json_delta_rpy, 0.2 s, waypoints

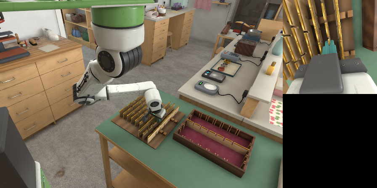R 622 146 872, 35 16 -92, 43 -90 1, 4. Base. Camera 151 -480 1616, 39 71 -59, 89 -45 4

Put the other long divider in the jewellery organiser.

{"arm": {"position": {"x": -0.2, "y": 2.1, "z": 18.4}, "rotation": {"roll": 0.3, "pitch": 0.1, "yaw": 0.0}, "grip": 0.00}}
